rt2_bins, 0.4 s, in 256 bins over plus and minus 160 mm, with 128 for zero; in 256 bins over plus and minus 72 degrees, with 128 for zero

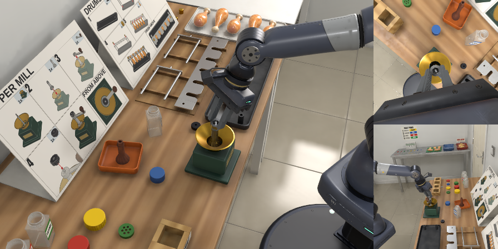R 378 -307 166, 28 -13 -95, -4 -99 13, 24. Camera 975 278 976, -46 -54 -70, -76 64 0

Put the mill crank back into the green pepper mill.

0 128 127 126 140 120 130 255
